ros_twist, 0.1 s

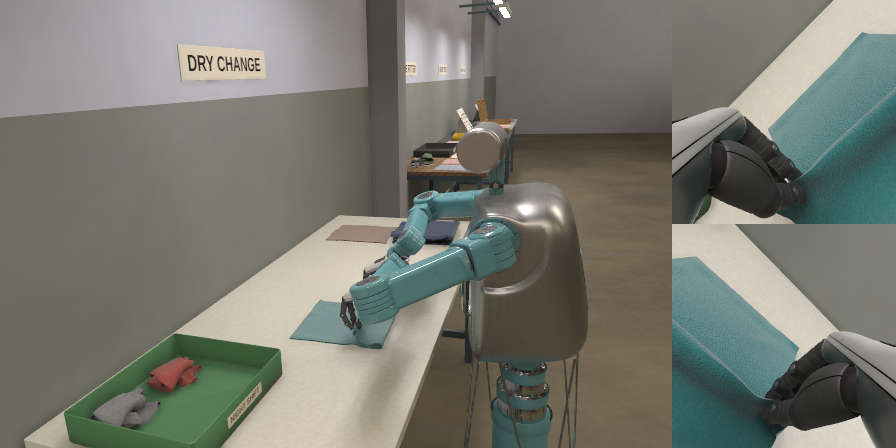R 474 -82 862, 10 1 -99, 99 3 10, 0, tips 16 39 126, 23 53 126, 7 54 128. L 465 136 860, 11 1 -99, -99 -2 -11, 1, tips 15 -35 125, 21 -50 126, 2 -52 126. Base. Camera -5 1443 1539, 35 -90 -26, -93 -35 -5

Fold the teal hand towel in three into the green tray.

right_twist: {linear: {x: -0.007, y: -0.002, z: -0.047}, angular: {x: -0.04, y: 0.02, z: 0.00}}
right_gripper: {position: 0.000}
right_thumb: {thumb_x: 0.000, thumb_y: 0.000, thumb_z: 0.000}
right_index: {index_x: 0.000, index_y: 0.000, index_z: 0.000}
right_middle: {middle_x: 0.000, middle_y: 0.000, middle_z: 0.000}
left_twist: {linear: {x: -0.011, y: 0.002, z: -0.042}, angular: {x: -0.01, y: 0.06, z: 0.04}}
left_gripper: {position: 0.000}
left_thumb: {thumb_x: 0.000, thumb_y: 0.000, thumb_z: 0.000}
left_index: {index_x: 0.000, index_y: 0.000, index_z: 0.000}
left_middle: {middle_x: 0.000, middle_y: 0.000, middle_z: 0.000}
cmd_vel: {linear: {x: 0.000, y: 0.000}, angular: {z: 0.00}}
